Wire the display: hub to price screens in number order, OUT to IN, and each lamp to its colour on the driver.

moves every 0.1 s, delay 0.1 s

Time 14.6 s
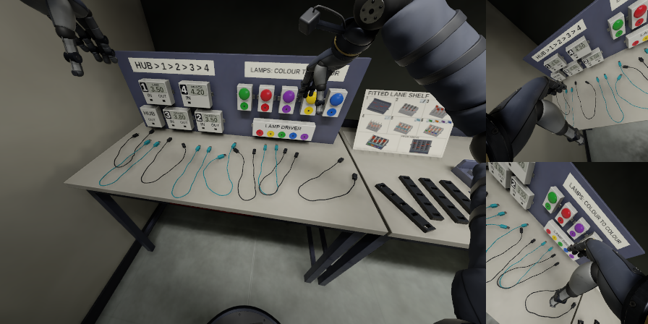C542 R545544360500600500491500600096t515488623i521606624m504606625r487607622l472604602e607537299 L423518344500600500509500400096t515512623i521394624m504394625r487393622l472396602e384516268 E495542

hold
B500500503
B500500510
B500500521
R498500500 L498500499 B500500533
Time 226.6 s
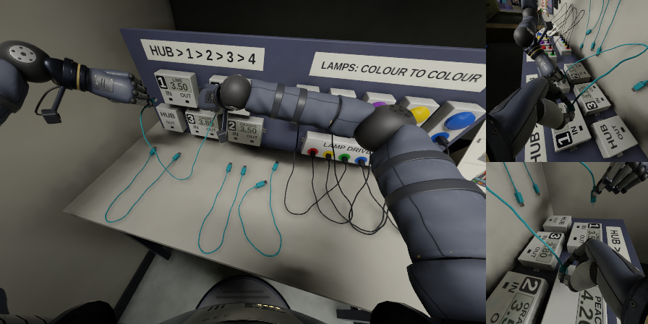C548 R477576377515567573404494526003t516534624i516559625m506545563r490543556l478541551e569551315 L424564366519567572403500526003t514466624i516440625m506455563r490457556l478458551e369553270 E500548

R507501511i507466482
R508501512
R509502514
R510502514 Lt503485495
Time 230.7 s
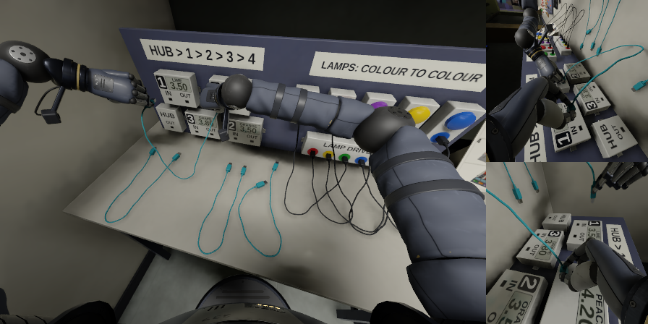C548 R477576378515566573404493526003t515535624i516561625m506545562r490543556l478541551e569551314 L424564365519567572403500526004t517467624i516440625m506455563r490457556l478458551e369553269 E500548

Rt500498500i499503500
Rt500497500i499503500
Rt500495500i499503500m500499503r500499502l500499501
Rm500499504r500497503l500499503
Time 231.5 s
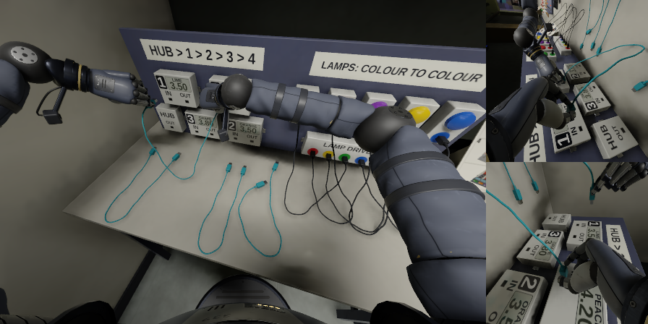C548 R477575377515566573404493526015t515526625i515568625m507544569r490540562l479539556e569551314 L425565366519567572403500526004t516467624i516440625m506455563r490457556l478458551e369553269 E500548

R514483474m500500502r500500502 L530516504
R525485470500500499500m500500502r500500502l500500502 L537520505
R533489469500500499500m500500502r500500502 L541522505
R537493469499500498500m500500502r500500502 L542524505e510506516
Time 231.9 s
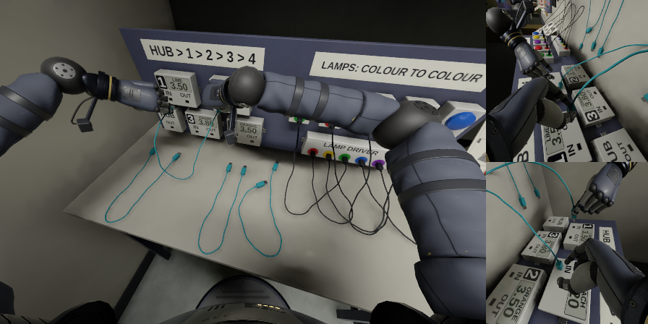C548 R484568366516566573404495526018t515524625i515570625m507544572r490540564l478539559e576548313 L439572368519567572403500526004t516467624i516440625m506455563r490457556l478458551e371556274 E500548

R538497469m500500502 L540527505t500484495e512505518
R538498469499500498500 L535531504e510507514
R539498470499500498500 L531536503
R537498471499500498500 L522540503
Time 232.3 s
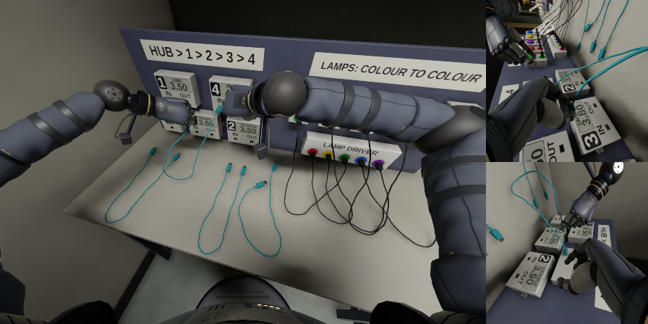C548 R501567353517566573403497526018t515524625i515570625m507544574r490540566l478539559e592547307 L455585370519567572403500526004t515467624i516440625m506455563r490457556l478458551e376559281 E500548

R535499473e533495477 L513545502
R528499478 L507545503
R520499484499500499500 L504542507e508517506
R512499490 L504530512e510511509
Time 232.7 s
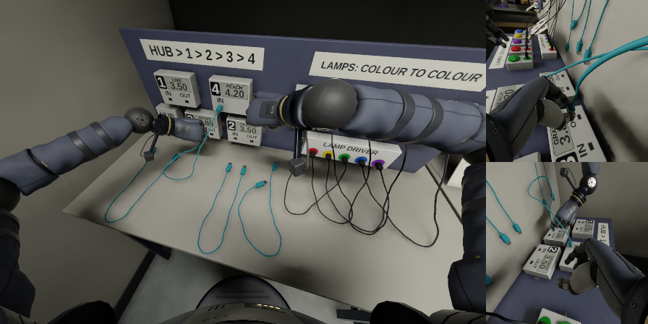C548 R514566342518566573403499526018t515524625i515570625m507544574r490540566l478539559e607545297 L460604372519567572403500526004t515467624i516440625m506455563r490457556l478458551e379566284 E500548

L504517515
L503506511
L501501505
L500499501500500500500
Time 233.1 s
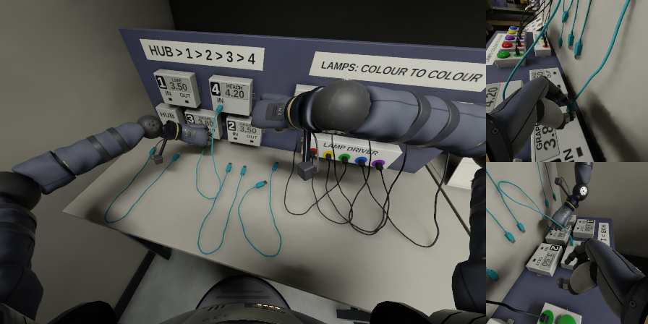C548 R517566340519567572403499526018t515524625i515570625m507544574r490540566l478539559e610545295 L462611376519567572403500526004t515467624i516440625m506455563r490457556l478458551e383570287 E500548

hold
hold
hold
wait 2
L499500502499501498500
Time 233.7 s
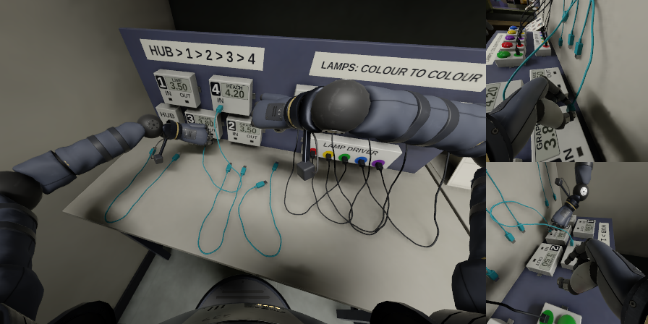C548 R517566340519567572403499526018t515524625i515570625m507544574r490540566l478539559e609545295 L462610377519567572403500526004t515467624i516440625m506455563r490457556l478458551e383570288 E500548

L499500504499501497500
L500500505499501497500
L502500505
L502500505500500500500
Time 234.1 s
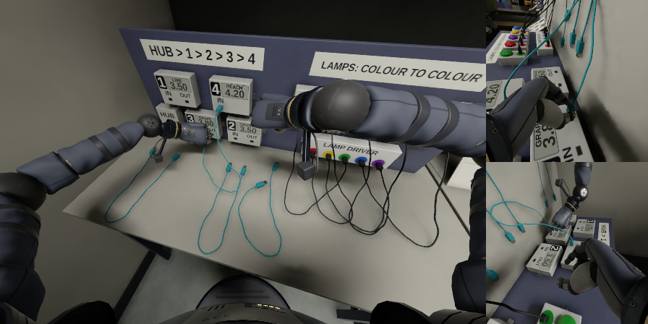C548 R516566340519567572403499526018t515524625i515570625m507544574r490540566l478539559e610545295 L462610378522567571404504527004t515467624i516440625m506455563r490457556l478458551e384572288 E500548

L501500505
L500500505
L500500505
hold
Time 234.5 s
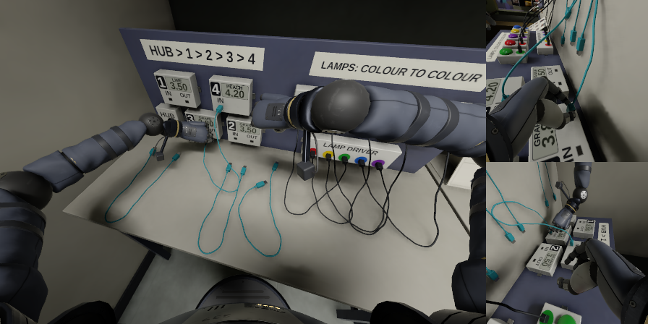C548 R516566340519567572403499526018t515524625i515570625m507544574r490540566l478539559e610545295 L462611380522567570404504527004t516467624i516441625m506455563r490457556l478458551e386572290 E500548

hold
L500501506t501479492i503522491
L500501508t503468486i506532484m500500501l501500501
L501501509t504465483i508535481
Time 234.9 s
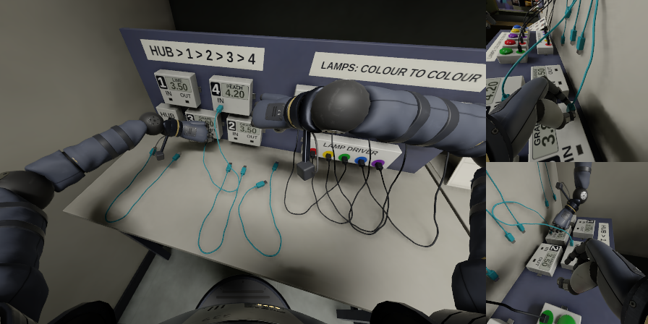C548 R516566340519567572403499526018t515524625i515570625m507544574r490540566l478539559e610545295 L462611381523568570404504527003t516466624i515441625m506455563r490457556l478458551e386572290 E500548

L501501510t504465482i508536480
L500501511m500499499
L500501513t503466483
L500502515
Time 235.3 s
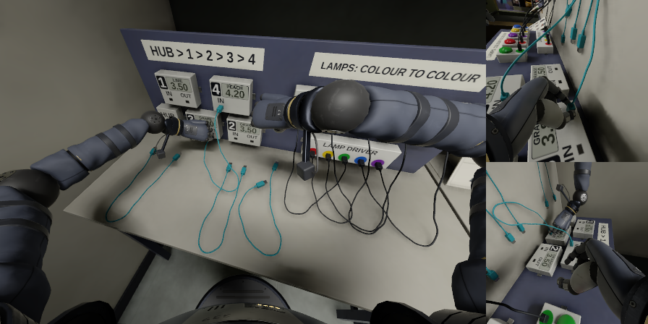C548 R517566341519566572403499526018t515524625i515570625m507544574r490540566l478539559e610545296 L463611383523568570404504528002t517465624i516440625m506455563r490457556l478458551e388573292 E500548

L499502516
L499502518
L498503520
L498503519
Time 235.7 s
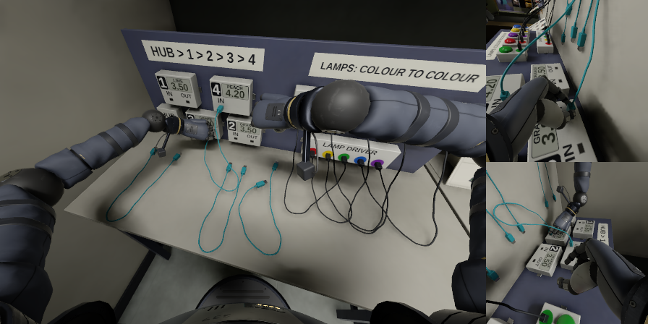C548 R517566341519566572403499526018t515524625i515570625m507544574r490540566l478539559e610545296 L463611385523568570404504529002t517465624i516440625m506455562r490457556l478458551e390573294 E500548

L498503521
hold
hold
L499503513
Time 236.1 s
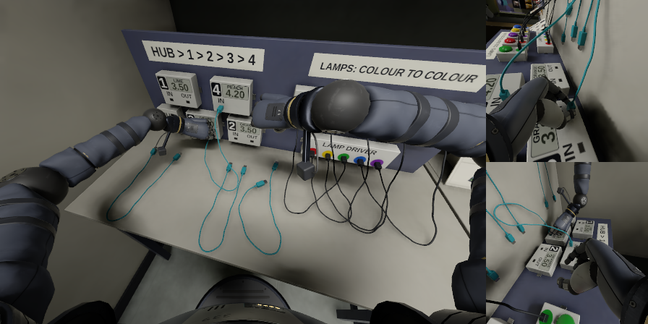C548 R517566341519566573403499526018t515524625i515570625m507544574r490540566l478539559e610545297 L463611386524568569404504529002t518464623i516439626m506455562r490457556l478458551e391574295 E500548

L499503506
L499502500e493496495
L499501495
L499501496
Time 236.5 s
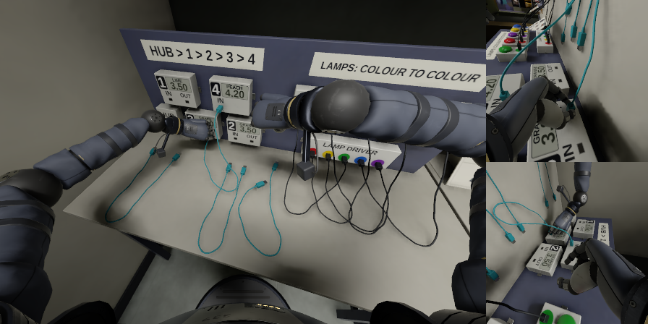C548 R517566340519567572403499526018t515524625i515570625m507544574r490540566l478539559e610545295 L462611383523568570404504528002t516464623i516440626m506455562r490457556l478458551e388573292 E500548

L499501497t505466482l500500499
hold
hold
L500500499500500500500 B500500500
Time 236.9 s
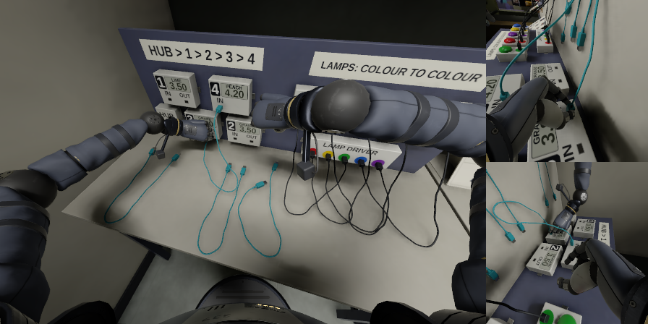C548 R516566340519567572403499526018t515524625i515570625m507544574r490540566l478539559e609545295 L462611382523567571404504527002t515465623i515440625m506455562r490457556l478458551e387572290 E500548

hold
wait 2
L500500500
hold
R499500500
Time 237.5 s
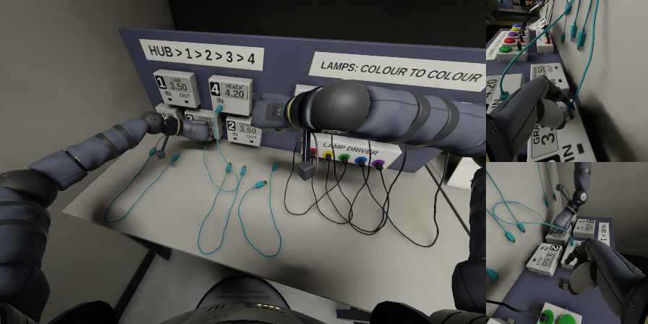C548 R516566340519567572403499526018t515524625i515570625m507544574r490540566l478539559e609545295 L462611382523567571404504527002t516465623i516440625m506455562r490457556l478458551e387573291 E500548

hold
R500500500 Lt505467484i507535482
Lt502483494i503518494
Lt500501500i500499500
Lt500502500i500499500
L500500500t500502500i500497500
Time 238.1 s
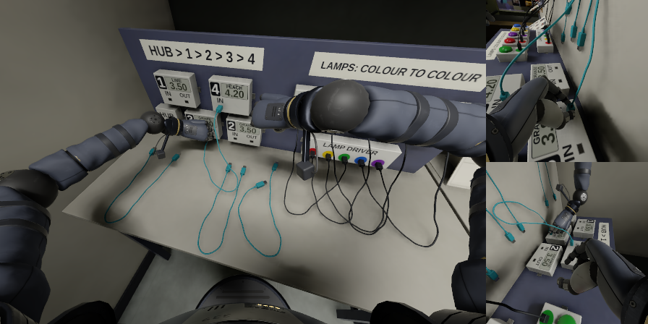C548 R516566340519567572403499526018t515524625i515570625m507544574r490540566l478539559e609545295 L462611382523567571404504527004t516466624i515439626m506455562r490457556l478458551e387573291 E500548

Lt500503500i499497500
Lt500505500i499496500m500501503r500502502l500501502
Li500498499m500500504r500501503l500501503
Lm500501504r500502507l501502506
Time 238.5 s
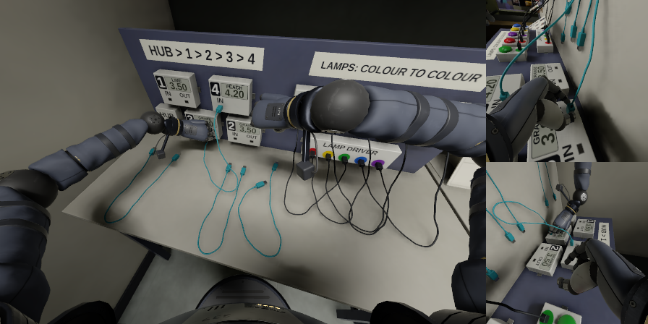C548 R516566340519567572403499526018t515524625i515570625m507544574r490540566l478539559e609545295 L462611382523567571404504527010t515470624i515435626m506455563r490457556l478458551e387573291 E500548

Lm500501507r500500505l501501503
Lm500500505r500500503
L499495495m500499504r500500502l500500502
L497489487m500500502r500500502
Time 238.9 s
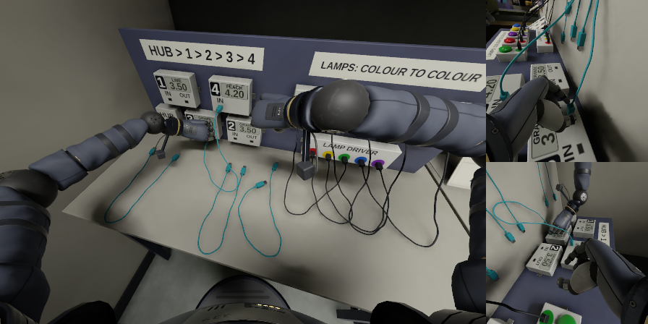C548 R516566340519567572403499526018t515524625i515570625m507544574r490540566l478539559e609545295 L462611382523567571404504527012t515472624i515434625m507456570r490459562l478460556e387573291 E500548

L497485475500500501500m500500502r500500502
L500485462l500500502
L504491453500500501500m500500502r500501501e476486475
L508500449500500501500i500499500r500501502l501501502e479486476
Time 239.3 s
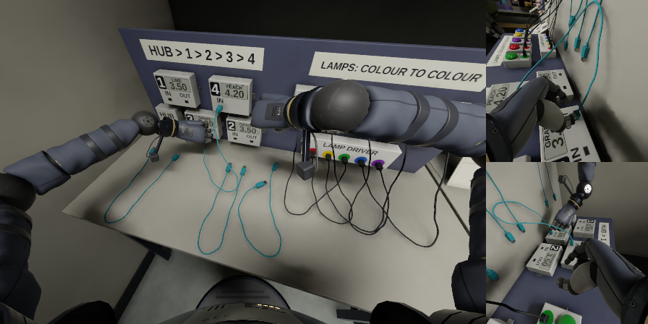C548 R516566340519567572403499526018t515524625i515570625m507544574r490540566l478539559e609545295 L462605372522567571404503527012t515472624i515434625m507456572r490459565l478460558e380569285 E500548

L513510449t500497501i500503501r500501501
L517519452500500501500
L519527459t500496500i500504500
L519533468t500494500i501507500
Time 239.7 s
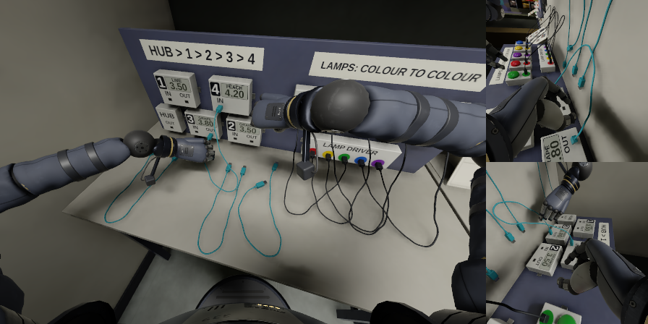C548 R516566340519567572403499526018t515524625i515570625m507544574r490540566l478539559e609545295 L467609351520567571404501527010t515471625i515436626m507456574r490460566l479461560e373565276 E500548

L515533479500501501500
L509528489t500495500i501506500
L503517496t499495500i500507500
L500507499t499495500i500506500
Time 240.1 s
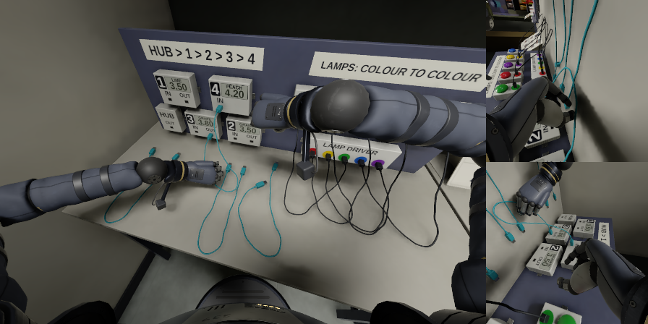C548 R516566340519567572403499526018t515524625i515570625m507544574r490540566l478539559e609545295 L473622341520567571404500527001t515465625i516442626m507456574r490460566l479461560e374571275 E500548

Lt500495500i501507499
Lt500495500i501508498
Lt500494500
Lt500494499
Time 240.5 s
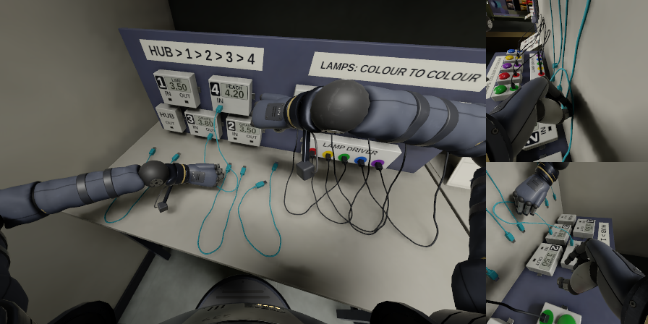C548 R516566340519567572403499526018t515524625i515570625m507544574r490540566l478539559e609545295 L473623340521567572404500528000t515460625i516447626m507456574r490460566l479461560e374572275 E500548

Li500503499
Lt501489495i502513495m500500499r500500499l500500499
Lt503477489i505525488m500500497r500500497l501500497
L498503500t505466481i508537479
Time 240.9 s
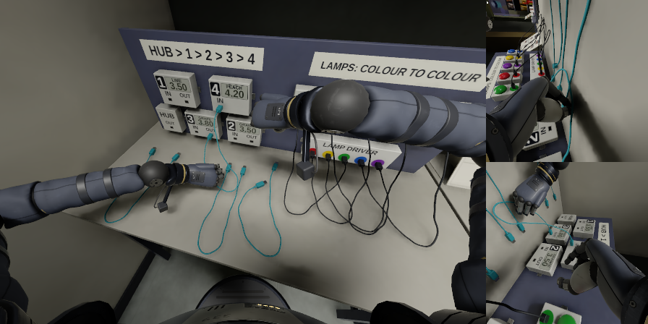C548 R516566340519567572403499526018t515524625i515570625m507544574r490540566l478539559e609545295 L473623340521567572404500528000t514457624i516447626m507456573r490460565l479461559e374572275 E500548

L490502498t506464479i509539476m500500497r500500497l501499497
L480501496t506465480m500500497r500500497l501500497
L470501494m500500497l500500498
L465501493m500500497r500500497l500500498
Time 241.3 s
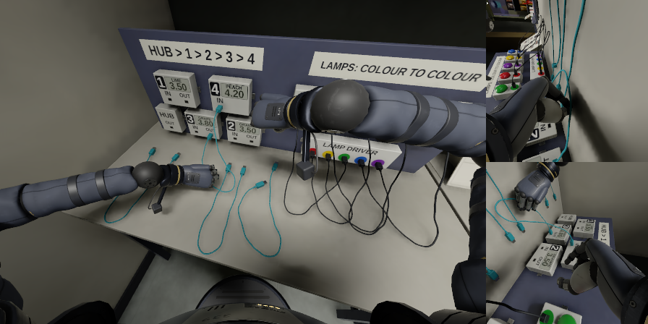C548 R516566340519567572403499526018t515524625i515570625m507544574r490540566l478539559e609545295 L468623339521567571404500528000t511454623i517448626m507456569r490460561l479461555e372570272 E500548

L463501495m500500497r500499497l500500498
L462501498i508537477m500500497l500499498
L462501500m500500497r500499498l500499498
L463501501m500500497r500499498
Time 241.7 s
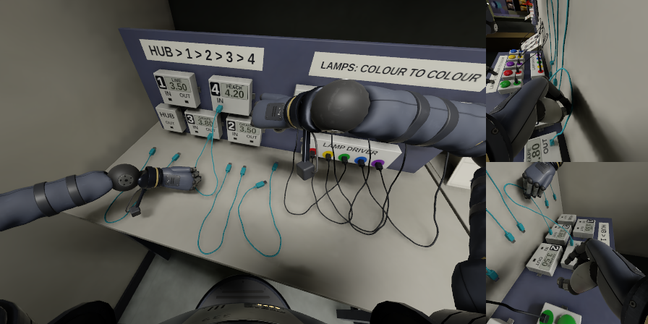C548 R516566340519567572403499526018t515524625i515570625m507544574r490540566l478539559e609545295 L453623337520567571404500528000t510454623i517449625m507456565r490459558l479460553e366565261 E500548

L467501501m500499498l500499499
L474500502r500499499l500499499
L489495503r499499499l500499499
L502488504
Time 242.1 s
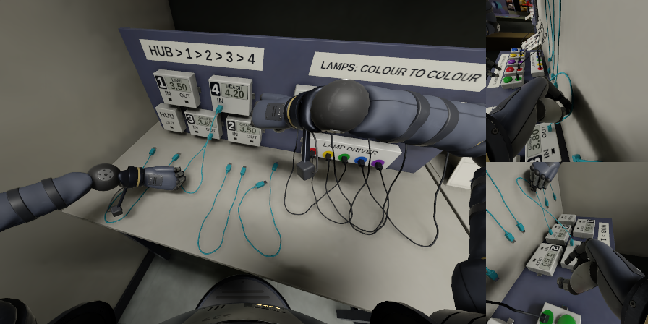C548 R516566340519567572403499526018t515524625i515570625m507544574r490540566l478539559e609545295 L441623337520567571404500528000t508447620i519462620m507454563r490458557l478459551e363564253 E500548

L510477504t510475487i504519486m500501500r500499499
L511469505t510477488i504518487
L511464505t509489495i502507495m500502503r500500502l500501501e501490507
L509465504t507512503i498484504m500503508r500501503l500501503
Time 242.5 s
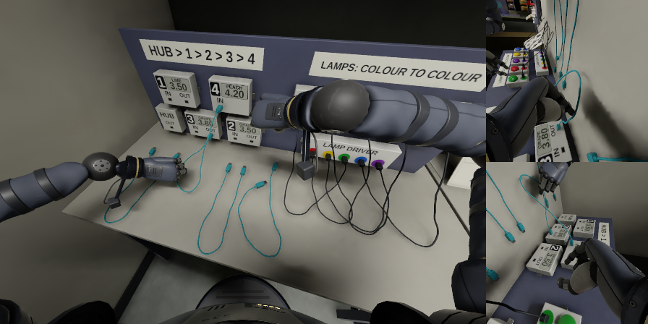C548 R516566340519567572403499526018t515524625i515570625m507544574r490540566l478539559e609545295 L445612339520567571404500528000t508445619i520465619m506453563r490457556l478458551e363562254 E500548

L507472503t504528505i495468507m500504508r500502508l501503506
L505481502t504527504i496472506m500501509r500501505l501502507
L502490502t505525504i496472506m500500505
Lt505512501r500500502
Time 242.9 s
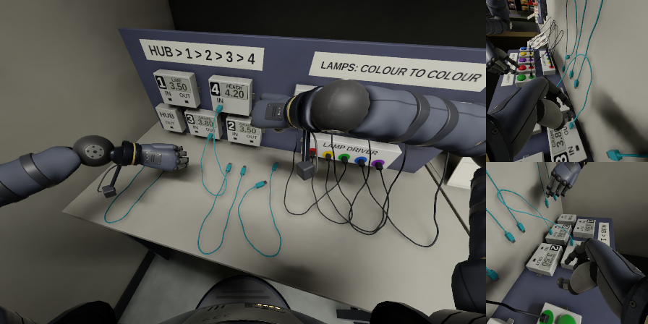C548 R516566340519567572403499526018t515524625i515570625m507544574r490540566l478539559e609545295 L448602340520567571404500528006t511469623i516438625m506457572r490459563l479461558e364559256 E500548

Lr500500502
Lr500500502
R500501500
R497508499 Lr500501501
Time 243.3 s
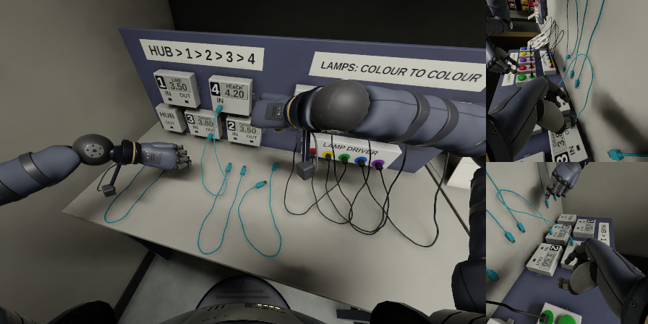C548 R516566340519567572403499526018t515524625i515570625m507544574r490540566l478539559e609545295 L448601340520567571404500528018t515476624i515431625m506457574r490459565l479461559e364559256 E500548

R492517499 Lr500501501
R487529499 L500500500
R483539499
R480545499
